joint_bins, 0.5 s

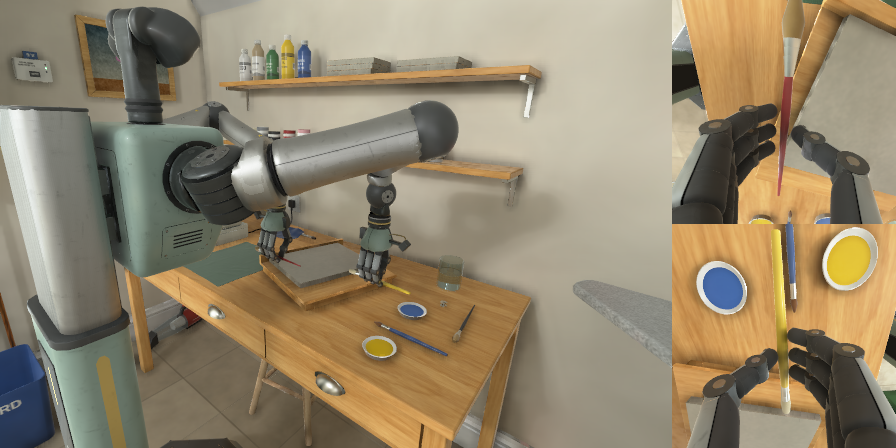R joints 117 48 -125 112 -71 10 -29, 492 -285 131, 0 -1 -100, -100 0 0, 10, tips 0 -16 145, 23 13 146, 0 12 146, -23 11 147. L joints 109 19 -112 117 -68 9 6, 425 50 121, -1 0 -100, 100 0 -1, 15, tips 0 17 144, 23 -16 146, 0 -16 146, -23 -16 146. Torso joints 669. Base. Camera -247 -752 551, 73 61 -30, 65 -76 3

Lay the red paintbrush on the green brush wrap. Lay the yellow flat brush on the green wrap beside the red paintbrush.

128 129 128 128 128 128 127 0 128 128 128 128 128 128 128 128 128 128 128 128 128 126 128 127 128 128 129 1 128 128 128 128 128 128 128 128 128 128 128 128 128 130 238 128
